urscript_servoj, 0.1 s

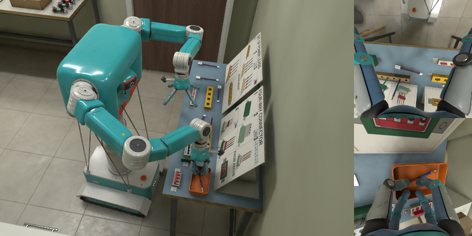R joints 76 48 -75 88 -113 91 7, 544 -276 41, 14 -31 -94, -66 -74 15, 20, tips 0 -16 123, 17 0 123, 0 17 123, -17 0 123. L joints 79 35 -61 115 -98 94 -124, 378 50 129, 7 -12 -99, -79 60 -13, 126, tips 0 105 99, 104 0 100, 0 -104 100, -104 0 100. Torso joints 374. Base. Camera 597 -986 1136, -15 66 -73, 97 26 3
servoj([1.3203, 0.8338, -1.3106, 1.5304, -1.9656, 1.5968, 0.1136]) # right
rq_move(215) # right
set_thumb([0.000, -0.016, 0.123]) # right
set_index([0.017, 0.000, 0.123]) # right
set_middle([0.000, 0.017, 0.123]) # right
set_ring([-0.017, 0.000, 0.123]) # right
servoj([1.3853, 0.6173, -1.0665, 2.0155, -1.7058, 1.6393, -2.1621]) # left
rq_move(0) # left
set_thumb([0.000, 0.105, 0.099]) # left
set_index([0.104, 0.000, 0.100]) # left
set_middle([0.000, -0.104, 0.100]) # left
set_ring([-0.104, 0.000, 0.100]) # left
set_torso([0.374])
set_base([0.000, 0.000, 0.0000])

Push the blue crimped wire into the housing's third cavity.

servoj([1.3288, 0.8376, -1.3064, 1.5368, -1.9581, 1.6069, 0.1143]) # right
set_thumb([0.000, -0.017, 0.123]) # right
set_index([0.018, 0.000, 0.123]) # right
set_index([0.105, 0.000, 0.099]) # left
set_middle([0.000, -0.106, 0.098]) # left
set_ring([-0.105, 0.000, 0.099]) # left
set_base([0.000, 0.000, 0.0001])
